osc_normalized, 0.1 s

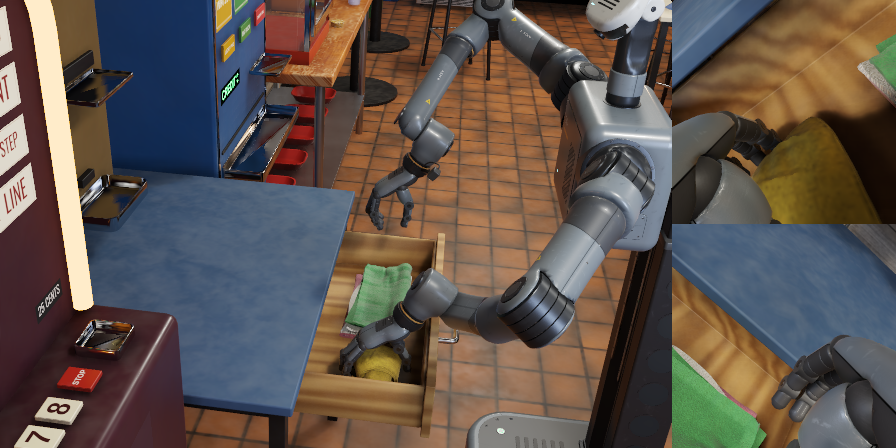R 467 -157 808, -12 -1 -99, 99 4 -12, 38, tips 17 19 123, 26 74 125, 6 74 124, -15 74 121. L 461 184 653, -6 2 -100, -99 -10 5, 96, tips 17 14 120, 30 -110 121, 6 -110 122, -18 -106 120. Base. Camera 403 1497 1705, 10 -87 -48, -99 -14 3

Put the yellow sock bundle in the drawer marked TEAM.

[0.000, 0.000, 0.000, 0.000, 0.000, 0.000, 0.21, 0.000, 0.000, 0.000, 0.000, 0.000, 0.000, 0.000, 0.000, 0.000, 0.000, 0.000, 0.000, 0.003, 0.001, -0.001, 0.000, 0.000, 0.000, -1.00, 0.000, 0.000, 0.000, 0.000, 0.000, 0.000, 0.000, 0.000, 0.000, 0.001, -0.007, -0.003, 0.000, 0.000, 0.000]
